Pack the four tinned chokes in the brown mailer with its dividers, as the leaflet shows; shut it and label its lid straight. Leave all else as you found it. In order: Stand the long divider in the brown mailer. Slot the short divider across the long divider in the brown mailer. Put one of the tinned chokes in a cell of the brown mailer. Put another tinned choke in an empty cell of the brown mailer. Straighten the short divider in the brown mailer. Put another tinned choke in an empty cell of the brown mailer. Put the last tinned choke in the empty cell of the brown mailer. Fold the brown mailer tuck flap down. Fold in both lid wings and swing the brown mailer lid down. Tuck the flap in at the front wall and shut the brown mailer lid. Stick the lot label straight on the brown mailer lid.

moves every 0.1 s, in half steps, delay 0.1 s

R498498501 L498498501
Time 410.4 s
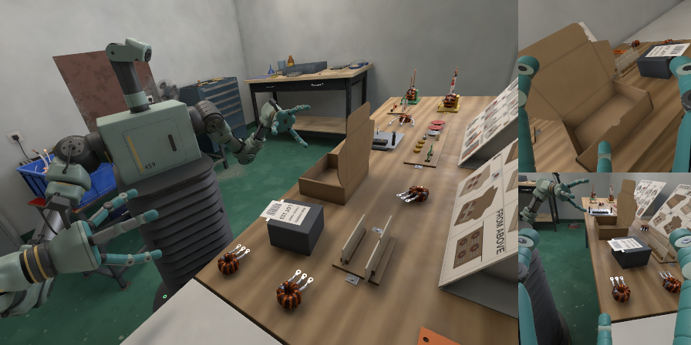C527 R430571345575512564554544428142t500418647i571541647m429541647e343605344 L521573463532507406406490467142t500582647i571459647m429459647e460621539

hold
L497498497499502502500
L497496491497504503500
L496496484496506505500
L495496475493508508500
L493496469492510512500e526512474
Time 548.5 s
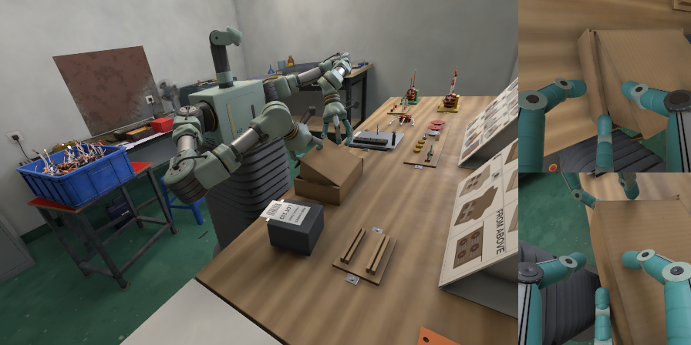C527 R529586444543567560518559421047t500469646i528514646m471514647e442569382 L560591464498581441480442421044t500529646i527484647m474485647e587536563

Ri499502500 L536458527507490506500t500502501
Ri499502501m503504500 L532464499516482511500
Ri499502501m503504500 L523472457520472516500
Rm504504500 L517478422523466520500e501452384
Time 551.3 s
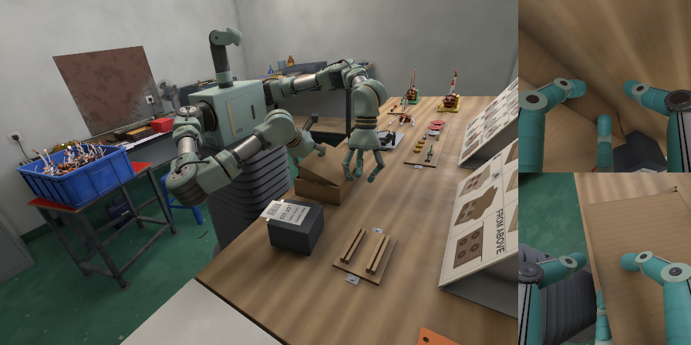C527 R530591442544567560519559421046t500469646i525514646m471516647e442572382 L563604417485597481573498432046t500531647i527484647m474485647e573538498

R483498514i501505502m507503499
R483498516
Rm507501499
hold
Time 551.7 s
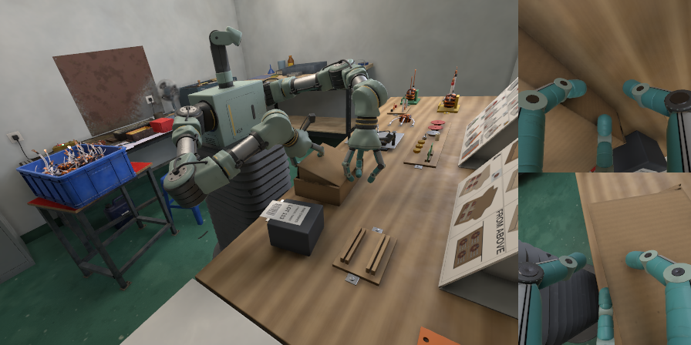C527 R528591444544567560518559421049t500469646i530519648m475518647e441572382 L563604417485597481573498432046t500531647i527484647m474485647e573538499

Ri495499499m503499499
Ri494498498
Ri493498498m501499499
Ri493497498m500499499
R496502507i493497498m499499499
R491508510i492497498m497499500
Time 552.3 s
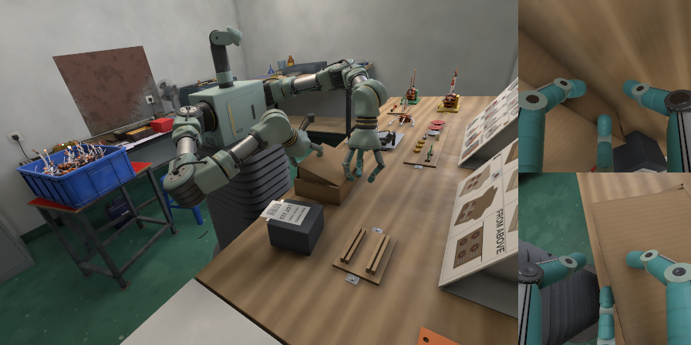C527 R528591444544567560519558421046t500469646i529517647m476516645e441572382 L563604417485597481573498432046t500531647i527484647m474485647e573538499

R485516514
R483524516i494498498m497499501
R483528514m498500501
R488530511
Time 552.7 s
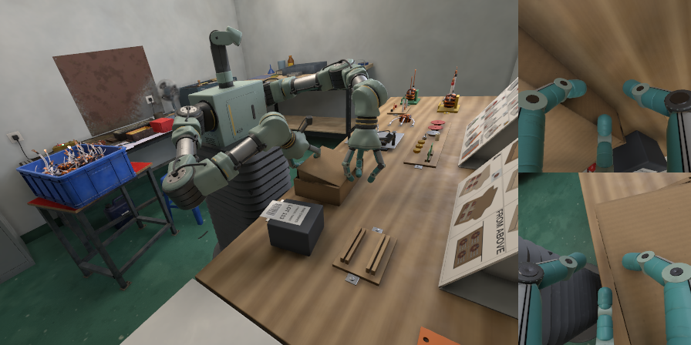C527 R526595446544567560519559421045t500469646i525515646m473516646e439574382 L563604417485597481573498432046t500531647i527484647m474485647e573538499

R491532508
R494532507i497500500
R496530505
R496522505i498501501
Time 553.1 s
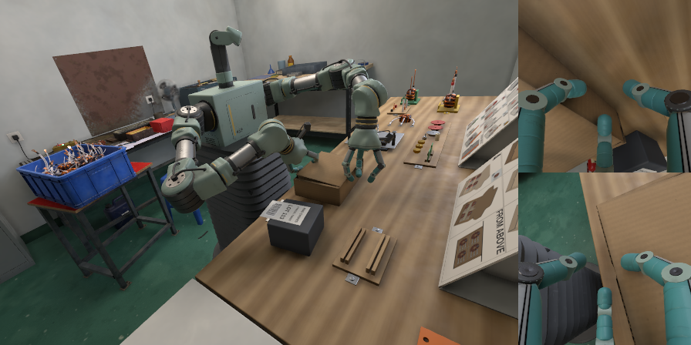C527 R525599446544567560519559421045t500469646i525514646m473516647e437577383 L563604417485597481573498432046t500531647i527484647m474485647e573538499

R499512504
Ri499502501
hold
Ri500502500
Ri500503500
